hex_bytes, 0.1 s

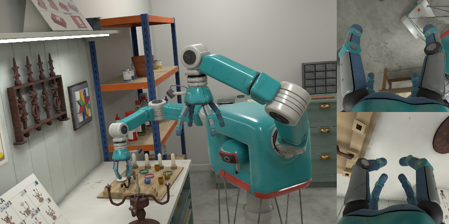R -266 626 1688, 1 99 -16, -52 -13 -84, 36, tips 0 -24 123, 25 0 123, 0 25 123, -24 0 123. L 72 284 1117, 0 100 0, -39 0 92, 126, tips 0 73 123, 73 0 123, 0 -73 123, -73 0 123. Base. Camera 774, -2 20 98, 100 9 0

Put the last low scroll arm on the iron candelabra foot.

6E87398157B77EF977B61800800800800800800800800800800800800800800800800800800000800800800800800800800800800800800800800800800
